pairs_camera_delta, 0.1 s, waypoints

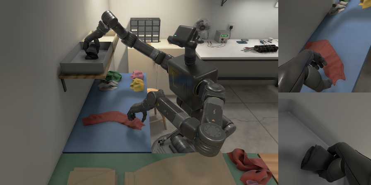R -280 -235 1034, -8 84 54, -99 -1 -13, 27, tips 15 25 125, 21 67 126, 4 67 126, -13 67 121, -27 69 109. L -4 151 998, -2 83 56, 86 30 -42, 42, tips 15 -18 124, 21 -75 125, 4 -75 125, -12 -76 122, -28 -78 109. Base. Camera 1538, 0 -84 -55

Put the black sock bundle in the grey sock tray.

R: position x=+1 y=+0 z=+0 grip=+5 thumb thumb_x=+0 thumb_y=-2 thumb_z=+0 index index_x=+0 index_y=+3 index_z=+0 middle middle_x=+0 middle_y=+3 middle_z=+0 ring ring_x=+0 ring_y=+3 ring_z=+0 little little_x=+0 little_y=+3 little_z=+0 | L: position x=+0 y=+0 z=+0 rotation rx=+0.0 ry=+0.2 rz=-0.1 grip=+1 thumb thumb_x=+0 thumb_y=+0 thumb_z=+0 index index_x=+0 index_y=+1 index_z=+0 middle middle_x=+0 middle_y=-1 middle_z=+0 ring ring_x=+0 ring_y=-1 ring_z=+0 little little_x=+0 little_y=+0 little_z=+0 | base forward=+0 left=+0 turn_left=+0.0
